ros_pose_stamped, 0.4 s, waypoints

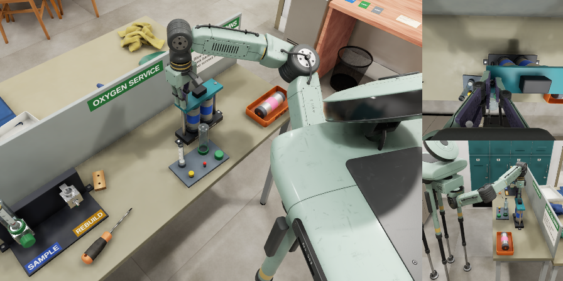R 617 298 192, 0 0 -100, 55 -84 0, 7. Base. Camera -168 407 961, 61 -16 -78, -23 -97 3
pose: {position: {x: 0.6172, y: 0.2984, z: 0.1922}, orientation: {x: -0.958, y: -0.285, z: 0.001, w: 0.002}}
gripper: {position: 0.0073}
base: {forward: 0.0000, left: 0.0000, turn_left: 0.000}

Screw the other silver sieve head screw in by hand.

pose: {position: {x: 0.6170, y: 0.2983, z: 0.1922}, orientation: {x: -0.985, y: 0.175, z: 0.000, w: 0.000}}
gripper: {position: 0.0054}
